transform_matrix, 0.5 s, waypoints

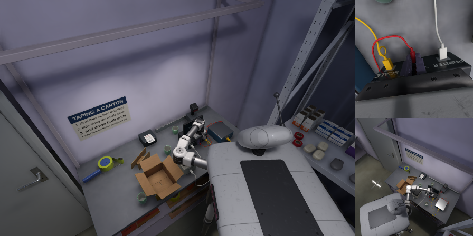R 687 155 42, -7 -4 -100, -54 84 1, 11. Base. Camera -315 357 1253, 74 -1 -68, -3 -100 -1
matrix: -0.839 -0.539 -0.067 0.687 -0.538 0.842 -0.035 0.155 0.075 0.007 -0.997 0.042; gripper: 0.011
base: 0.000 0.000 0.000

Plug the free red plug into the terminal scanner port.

matrix: -0.837 -0.542 -0.074 0.690 -0.541 0.840 -0.045 0.159 0.087 0.003 -0.996 0.039; gripper: 0.000
